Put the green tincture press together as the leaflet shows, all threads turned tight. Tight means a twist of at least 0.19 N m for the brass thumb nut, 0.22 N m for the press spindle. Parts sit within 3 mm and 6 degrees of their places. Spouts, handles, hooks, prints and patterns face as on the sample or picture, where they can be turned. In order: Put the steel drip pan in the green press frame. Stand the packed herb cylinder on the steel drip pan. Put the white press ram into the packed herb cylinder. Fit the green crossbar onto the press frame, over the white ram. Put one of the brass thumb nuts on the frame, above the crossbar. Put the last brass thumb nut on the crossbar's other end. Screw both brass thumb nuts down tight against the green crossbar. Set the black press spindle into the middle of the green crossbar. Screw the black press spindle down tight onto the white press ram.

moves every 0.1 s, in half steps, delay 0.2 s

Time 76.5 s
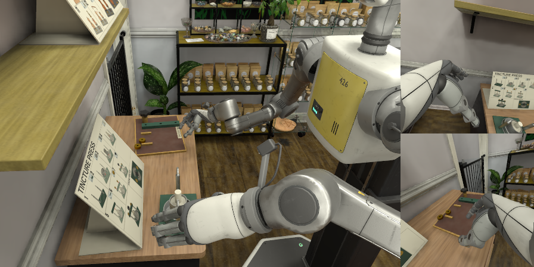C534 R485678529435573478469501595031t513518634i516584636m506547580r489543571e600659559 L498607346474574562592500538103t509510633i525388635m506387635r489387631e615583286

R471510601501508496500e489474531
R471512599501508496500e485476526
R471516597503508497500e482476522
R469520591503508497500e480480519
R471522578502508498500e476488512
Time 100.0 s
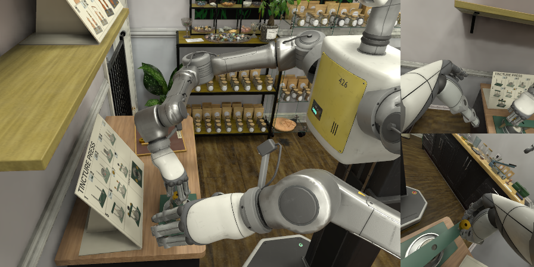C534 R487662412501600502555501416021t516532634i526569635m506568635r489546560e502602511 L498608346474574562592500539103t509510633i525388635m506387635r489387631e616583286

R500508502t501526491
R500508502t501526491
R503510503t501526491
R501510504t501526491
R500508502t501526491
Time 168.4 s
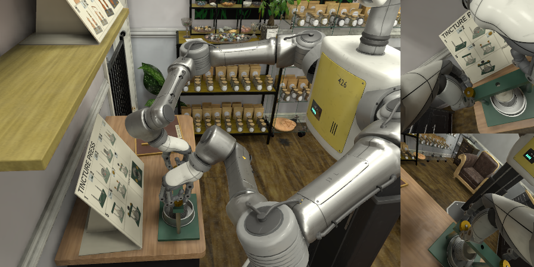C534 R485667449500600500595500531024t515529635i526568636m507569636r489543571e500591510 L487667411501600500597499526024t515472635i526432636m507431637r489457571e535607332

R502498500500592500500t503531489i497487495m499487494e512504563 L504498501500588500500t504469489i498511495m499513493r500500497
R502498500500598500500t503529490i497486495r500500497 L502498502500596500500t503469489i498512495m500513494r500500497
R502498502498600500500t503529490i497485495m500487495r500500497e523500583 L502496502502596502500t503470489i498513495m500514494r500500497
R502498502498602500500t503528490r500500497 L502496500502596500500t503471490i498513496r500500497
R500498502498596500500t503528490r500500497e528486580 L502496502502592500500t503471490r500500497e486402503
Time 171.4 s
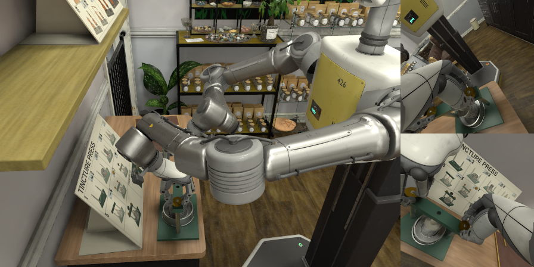C534 R485667450500600498400500499021t515530634i526568636m507566634r489547560e520626539 L487667412500600501401500487020t515470634i526432636m507434635r489453560e520586357

Rt502529490 Lt503471489i497516494
Rt502526491i497486495m499493497 L503496495500500502500t503474491i497514495m500510496
Rt501512497i499493498m500497499 Lt501488497i499507498m500504498e499492504
Rt500500499i500501500m501500500 Lt500501500i500501500m501500500
Rt500499500m500501500 Li501500500
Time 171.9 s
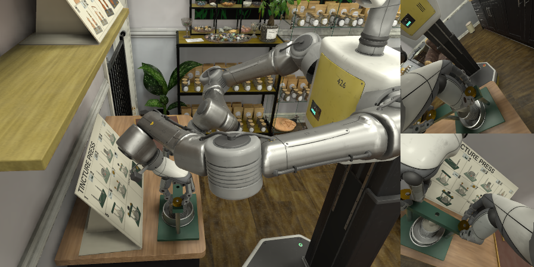C534 R485667450500600499400500500021t515530634i526568636m507566634r489547560e520626538 L487667412500600501401500489020t515469634i526432636m506434635r489453560e520585357

Rm500501500 Lt500501500i500499500m500499500
Rt500499500i500501500m500501500
Rt500499500i500502500m500502500 Lt500501500i499498500m500498500
Rt499496500i500507500m500506500r500499502 Lt499504499i500495499m500493499r500501502
Rt499493499i499509499m500512500r500498505 Lt499508499i500492499m500488499r500502505
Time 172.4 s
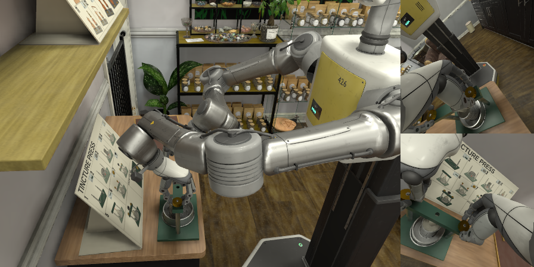C534 R485667449500600499400500500026t515527634i526571636m507568634r489547560e520626538 L487667412500600501401500489025t515472634i526430636m506432636r489453560e520585357

Rt499494500i499508500r500497507 Li500491500m500487500r500501506
Rm500507501r500498507 Lt499503500m500493500r500501506
Rt500499500i500502500r500499506 Li499497500r500501505
Rt500501500 Lm500501500r500502504
Lr500501503
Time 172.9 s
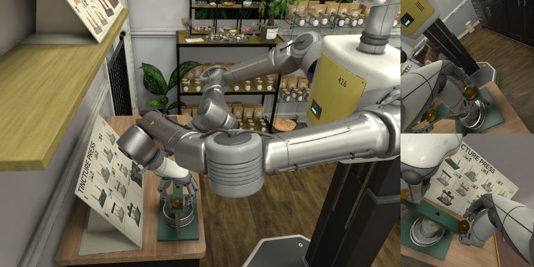C534 R485667449500600499400500500044t514520634i525580636m507580635r489544569e520626538 L487667412500600501401500489043t514479634i526420636m507419635r489455568e520585357

Rr500500501
Lr500500501
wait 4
R503498497 L503498497
hold
hold
hold
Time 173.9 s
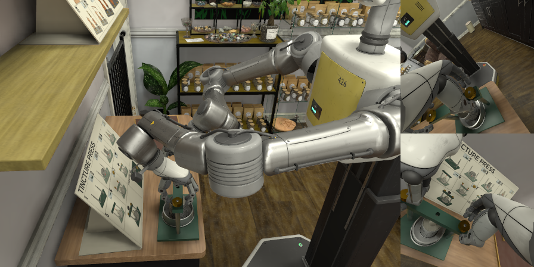C534 R485667449500600499400500500043t514521634i526580635m507580635r489543571e520626538 L487667411500600501401500489043t514479634i525420635m507420635r489456571e520585357

hold
R502498500500498500500
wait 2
R502496500500492500500
R502492500502454502500
R502490500502414502500
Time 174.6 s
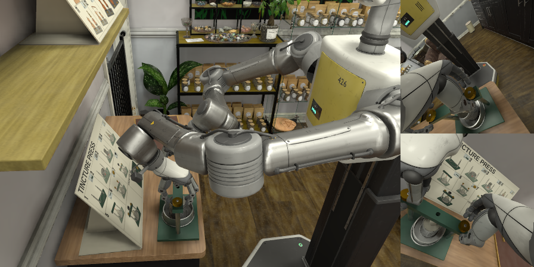C534 R485667449501600499400500499043t514521634i526580635m507580635r489543571e520625539 L487667411500600501401500489043t514479634i525420635m507420635r489456571e520585357

R504492499500394500500e507420578
R504494501498390500500e502410565
R502500502498390498500
R502504500498398498500
R498500498496438501500
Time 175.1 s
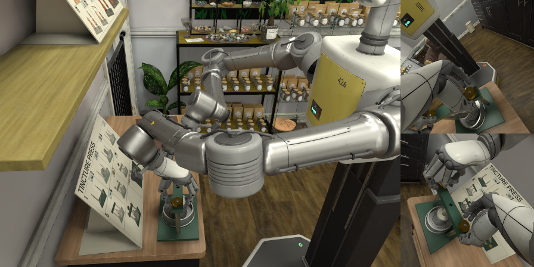C534 R485666449500600502435501424043t514521634i526580635m507580635r489543571e520605555 L488667412500600500401500489043t514479634i525420635m507420635r489456571e520585357

R498496498496480501500 L503498497
R502496500498496498500
hold
hold
Rt500502500i500498500m500498500 Lt500499500i500501500m500502500
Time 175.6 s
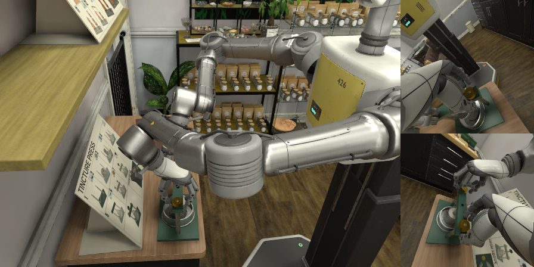C534 R485667449500600500469500405043t514521634i526580635m507580635r489543571e519596555 L488667411500600500401500489043t514479634i525420635m507420635r489456571e520585357

R503500497500502500500t501505500i500495500m500494500 Lt501496500i500504500m500505500
R503498497t501508500i500492500m500491500
Rt502510500i500490500m500490500 Lt501496500i500504500m500505500
Rt502511500i500489500m500489500 Lt501497500i500504500m500505500
R502500500502504500500t501506500i500495500m500494500 Lt500497500i500504500m500505500
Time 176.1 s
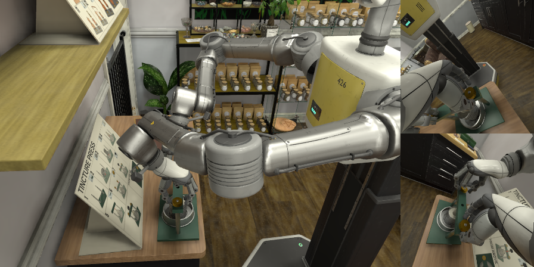C534 R485667449500600499468499405028t515529634i526573635m507572636r489543571e519597555 L488667411500600500401500489034t514475634i525424635m507425635r489456571e520585357

R502500500502516500500t500504499i499497499m500497498 Lt500497500i500504500m500505500
R504500499502528500500t501515495i498493497m499493496r500500497 Lt500497500i500504500m500505500
R504500499500534500500t502525491i498488496m499488494 Lt500501500i500504500m500505500
R504500499500536500500t503527489i498486495m499487494r500500497 Li500504500m500501500
R504500499500536500500t503528490i498485496m500487495r500500497 Li500504500
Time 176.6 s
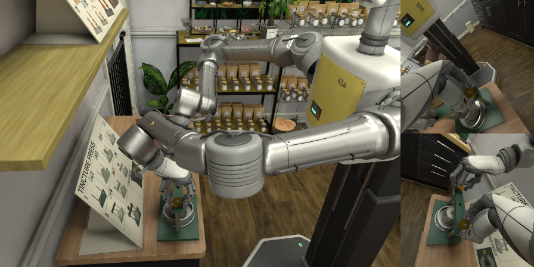C534 R485667449501600500452500412022t515532634i526570635m507569635r489544569e520602555 L488667411500600501401500489026t515473634i525430635m507432636r489456571e520585357

R503498497500538502500t503527490i497485495r500500497 Li500502500
R502498498500538502500t502526490m499486494r500500497e501530485 Lt501491498i499503499m500505498r500500499
R500500500500536500500t503527490r500500497 Lt502481495i499507497m500510496r500500497
R502500500502526500500t503527490i497487496r500501497 Lt502474493i498511496m500513495
R500498502502518502500t503528490m500486494r500501497 Lt502475493i499511496r500500497
